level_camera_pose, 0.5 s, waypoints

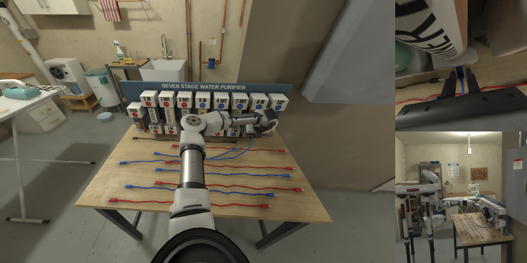R 317 533 579, 2 91 42, 100 0 -5, 23. Base. Camera 591, 0 65 76, 100 0 0
R579633395502591542600500495023 B500500500

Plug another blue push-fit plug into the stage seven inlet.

R567619386496591542600500509023
